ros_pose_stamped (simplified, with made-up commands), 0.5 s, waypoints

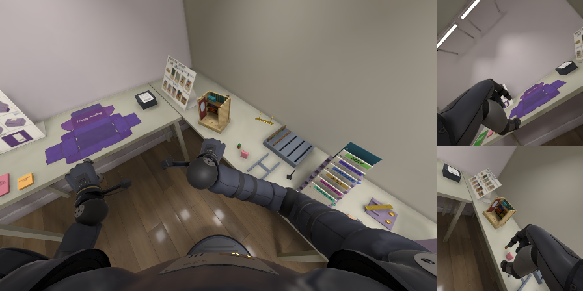R 437 32 256, 27 -4 -96, 95 -13 27, 20, tips 15 23 125, 15 71 126, 7 43 74, -10 40 66, -22 39 60. L 399 478 220, 54 45 -71, -54 -45 -71, 28, tips 14 -18 124, 15 -76 126, 6 -44 74, -10 -40 66, -21 -39 60. Base. Head 0 52. Camera 125 0 723, 61 0 -79, 0 -100 0
right_pose: {position: {x: 0.4368, y: 0.0323, z: 0.2560}, orientation: {x: 0.745, y: 0.652, z: 0.087, w: 0.106}}
right_gripper: {position: 0.0196}
right_thumb: {thumb_x: 0.0147, thumb_y: 0.0226, thumb_z: 0.1247}
right_index: {index_x: 0.0151, index_y: 0.0712, index_z: 0.1258}
right_middle: {middle_x: 0.0066, middle_y: 0.0432, middle_z: 0.0738}
right_ring: {ring_x: -0.0096, ring_y: 0.0400, ring_z: 0.0660}
right_little: {little_x: -0.0216, little_y: 0.0390, little_z: 0.0597}
left_pose: {position: {x: 0.3992, y: 0.4783, z: 0.2199}, orientation: {x: -0.837, y: 0.392, z: -0.162, w: 0.346}}
left_gripper: {position: 0.0275}
left_thumb: {thumb_x: 0.0144, thumb_y: -0.0176, thumb_z: 0.1244}
left_index: {index_x: 0.0149, index_y: -0.0764, index_z: 0.1257}
left_middle: {middle_x: 0.0063, middle_y: -0.0438, middle_z: 0.0738}
left_ring: {ring_x: -0.0099, ring_y: -0.0403, ring_z: 0.0659}
left_little: {little_x: -0.0212, little_y: -0.0388, little_z: 0.0599}
base: {forward: 0.0000, left: 0.0000, turn_left: 0.000}
head: {pan: 0.003, tilt: 0.909}

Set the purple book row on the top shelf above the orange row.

right_pose: {position: {x: 0.4829, y: -0.0890, z: 0.3629}, orientation: {x: 0.746, y: 0.652, z: 0.088, w: 0.106}}
right_thumb: {thumb_x: 0.0148, thumb_y: 0.0226, thumb_z: 0.1246}
right_index: {index_x: 0.0150, index_y: 0.0714, index_z: 0.1258}
right_middle: {middle_x: 0.0065, middle_y: 0.0432, middle_z: 0.0738}
right_ring: {ring_x: -0.0096, ring_y: 0.0400, ring_z: 0.0661}
right_little: {little_x: -0.0215, little_y: 0.0392, little_z: 0.0599}
left_pose: {position: {x: 0.3991, y: 0.4783, z: 0.2200}, orientation: {x: -0.837, y: 0.392, z: -0.162, w: 0.346}}
left_gripper: {position: 0.0273}
left_thumb: {thumb_x: 0.0145, thumb_y: -0.0176, thumb_z: 0.1244}
left_index: {index_x: 0.0153, index_y: -0.0759, index_z: 0.1257}
left_middle: {middle_x: 0.0063, middle_y: -0.0440, middle_z: 0.0735}
left_ring: {ring_x: -0.0099, ring_y: -0.0404, ring_z: 0.0659}
left_little: {little_x: -0.0209, little_y: -0.0387, little_z: 0.0599}
